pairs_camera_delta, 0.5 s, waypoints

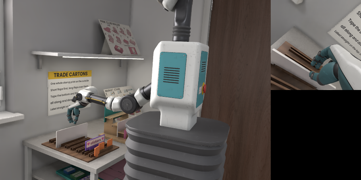R -378 190 1506, -11 98 19, -83 -19 52, 14, tips 15 33 125, 24 61 125, 6 61 125, -10 40 66, -21 39 59. Base. Camera 575, 6 -99 -15

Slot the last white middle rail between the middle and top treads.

position x=-3 y=+39 z=+8 rotation rx=-0.2 ry=+0.3 rz=+1.1 grip=+1 thumb thumb_x=+0 thumb_y=+0 thumb_z=+0 index index_x=+0 index_y=+1 index_z=+0 middle middle_x=-1 middle_y=+1 middle_z=+0 ring ring_x=+0 ring_y=+0 ring_z=+0 little little_x=+0 little_y=+0 little_z=+0 | base forward=+0 left=+0 turn_left=+0.0
